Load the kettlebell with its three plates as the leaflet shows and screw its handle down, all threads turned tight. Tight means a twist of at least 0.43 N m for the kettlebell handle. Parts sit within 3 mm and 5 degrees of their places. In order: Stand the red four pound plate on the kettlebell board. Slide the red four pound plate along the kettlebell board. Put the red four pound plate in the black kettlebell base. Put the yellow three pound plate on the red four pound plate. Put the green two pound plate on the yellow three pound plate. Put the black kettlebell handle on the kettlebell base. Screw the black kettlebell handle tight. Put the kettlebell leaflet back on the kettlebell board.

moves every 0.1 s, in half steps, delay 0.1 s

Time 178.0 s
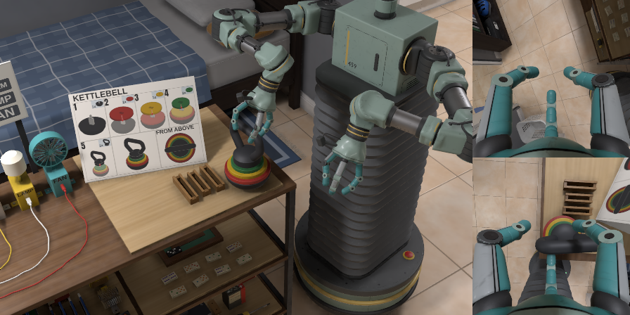C540 R500779611463590475489522597076t500455647i539523646m459523647e486727688 L558781553465587465439507579047t500531647i527484647m473485646e642736545

R381498517
R398498565m505498500
R426498598m506499500
R473498620m506499500
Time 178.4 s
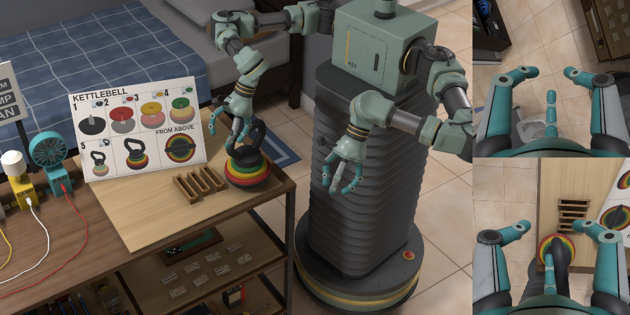C540 R482779610463590475489523597077t500455647i539523646m455520647e484730693 L558781553465587465440508579047t500531647i527484647m473485646e642736545

R515500625m506505500
R566500606
R598498572m501504500
R617498524m499502500
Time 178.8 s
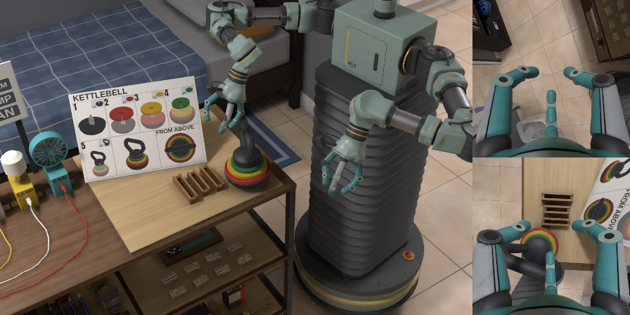C540 R479779627463589474489523597073t500455647i539523646m462520646e481730711 L558781553465587465440508579047t500531647i527484647m473485646e642736545

R620498479
R601500433m497500500
R574500400m494499501e528500370
R526498385m494499501e532508382
